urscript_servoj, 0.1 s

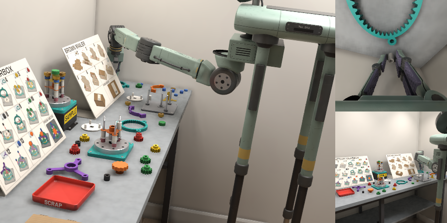R joints 7 100 98 49 74 75 -167, 838 -411 29, 11 -25 -96, 92 39 1, 24. Torso joints 577. Base. Camera 110 1742 600, 18 -93 -31, -97 -22 10
servoj([0.1145, 1.7457, 1.7077, 0.8524, 1.2963, 1.3114, -2.9210])
rq_move(203)
set_torso([0.577])
set_base([0.000, 0.000, 0.0000])

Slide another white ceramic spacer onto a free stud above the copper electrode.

servoj([0.1145, 1.7429, 1.7091, 0.8532, 1.2978, 1.3086, -2.9205])
rq_move(236)
